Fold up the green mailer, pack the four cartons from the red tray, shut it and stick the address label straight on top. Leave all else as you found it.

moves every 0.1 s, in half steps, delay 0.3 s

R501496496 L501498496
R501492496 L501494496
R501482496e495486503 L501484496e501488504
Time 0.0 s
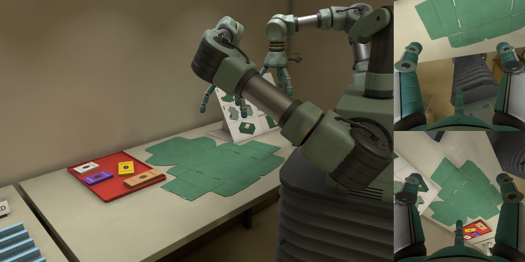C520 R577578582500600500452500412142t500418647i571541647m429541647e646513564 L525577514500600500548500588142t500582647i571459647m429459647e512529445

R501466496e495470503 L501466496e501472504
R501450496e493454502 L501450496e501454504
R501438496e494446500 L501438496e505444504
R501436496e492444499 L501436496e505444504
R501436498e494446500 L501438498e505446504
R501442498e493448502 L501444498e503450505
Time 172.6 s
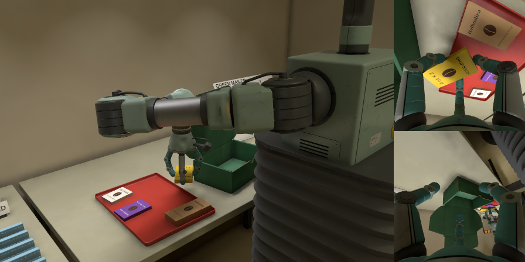C520 R594607549452588497449470420084t500450647i543525646m457525647e692547544 L490626495500600500495500400060t500537646i534481646m467482647e456557432

L594490596501544498500
L589496605501544498500
L587498608501544498500
L587498608500544500500e592520608
L582498601503540500500e593522595
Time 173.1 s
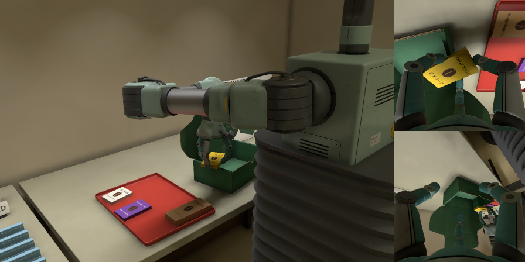C520 R594607549452588497449470420084t500450647i543525646m457525647e692547544 L513622512500600500461500408060t500537646i534481646m467482647e466554456

L559498569503528500500e567520563
L530496533
hold
hold
L498498496500500500500
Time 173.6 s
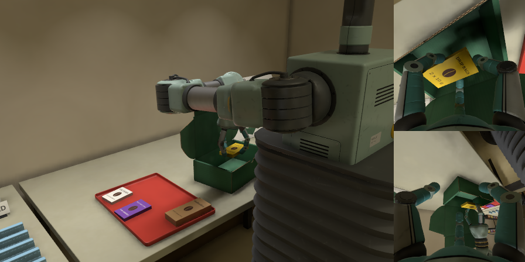C520 R594607550452588497449469420084t500450647i543525646m457525647e692548544 L529622532500600500437500422060t500537646i534481646m467482647e484557477

hold
hold
L498518496
L497540495t500499500
L497564495
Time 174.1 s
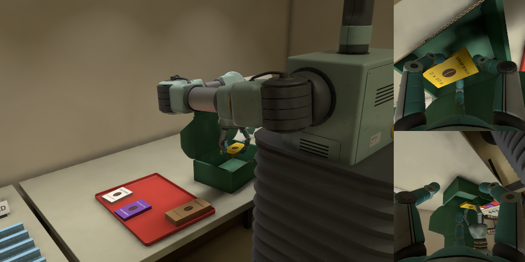C520 R594607549452588497449470420084t500450647i543525646m457525647e692548544 L530622533500600500437500423060t500537646i534481646m467482647e485558478

L498574496
L500582497
L500584497
L501570496
L501552496502502501500
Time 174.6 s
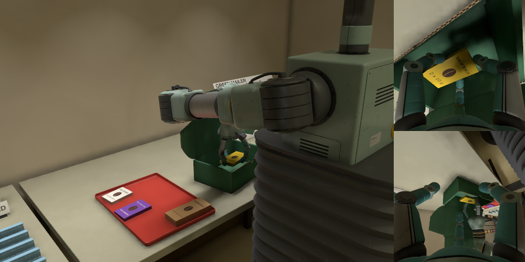C520 R594607549452588497449469420084t500450647i543525646m457525647e692548544 L529631533500600500437500423061t500537646i534481646m467482647e486565477

L500528497
hold
hold
L500500497i483503496
hold
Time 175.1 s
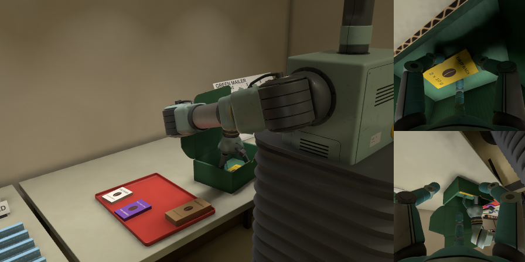C520 R594607549452588497449469420084t500450647i543525646m457525647e692548544 L529645533500600500436500423060t500538646i535481646m467482647e488575476

L500498497
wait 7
Li485505497m515504497
Lt500499500i492502499m508501499
Lt500501500i500499500m500499500
Lt500502500i501499500m499499500
Lt500503500i502498500m498498500
Lt500504500i503498500m497498500
Lt500509500i507495500m492494500
Lt500510500i510493500m489492500
